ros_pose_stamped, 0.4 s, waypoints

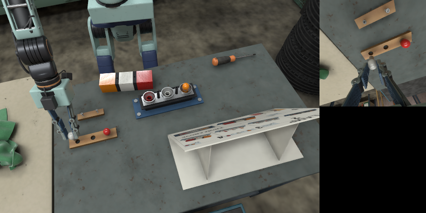R 598 -161 82, 42 -1 -91, 1 100 0, 24. Camera 908 128 720, -50 2 -86, 10 99 -4
pose: {position: {x: 0.5976, y: -0.1610, z: 0.0816}, orientation: {x: 0.004, y: 0.977, z: -0.002, w: 0.214}}
gripper: {position: 0.0236}

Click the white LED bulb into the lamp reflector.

pose: {position: {x: 0.5761, y: -0.1031, z: 0.1270}, orientation: {x: -0.030, y: 0.977, z: 0.008, w: 0.213}}
gripper: {position: 0.0005}
